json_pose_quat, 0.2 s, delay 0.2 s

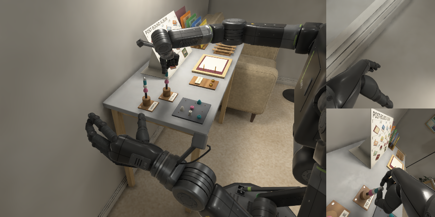R 602 -175 146, 0 0 -100, 11 -99 0, 6, tips 17 32 106, 18 61 108, 7 45 63, -10 43 56, -22 42 51. L 475 362 336, 76 -65 5, -60 -73 -32, 96, tips 15 12 123, 21 -106 124, 4 -106 125, -13 -107 122, -28 -104 102. Base. Camera 221 640 662, 34 -69 -64, -90 -43 -2
{"right": {"position": [0.602, -0.175, 0.146], "rotation": [0.002, 0.999, 0.054, 0.000], "gripper": 0.006, "thumb": [0.017, 0.032, 0.106], "index": [0.018, 0.061, 0.108], "middle": [0.007, 0.045, 0.063], "ring": [-0.010, 0.043, 0.056], "little": [-0.022, 0.042, 0.051]}, "left": {"position": [0.475, 0.362, 0.336], "rotation": [0.136, 0.601, -0.341, 0.710], "gripper": 0.096, "thumb": [0.015, 0.012, 0.123], "index": [0.021, -0.106, 0.124], "middle": [0.004, -0.106, 0.125], "ring": [-0.013, -0.107, 0.122], "little": [-0.028, -0.104, 0.102]}, "base": [0.000, 0.000, 0.000]}

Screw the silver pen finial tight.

{"right": {"position": [0.602, -0.178, 0.146], "rotation": [0.001, 0.894, 0.449, -0.001], "gripper": 0.008, "thumb": [0.017, 0.031, 0.106], "index": [0.017, 0.063, 0.108], "middle": [0.007, 0.045, 0.069], "ring": [-0.010, 0.041, 0.061], "little": [-0.022, 0.040, 0.055]}, "left": {"rotation": [0.135, 0.601, -0.341, 0.711]}}
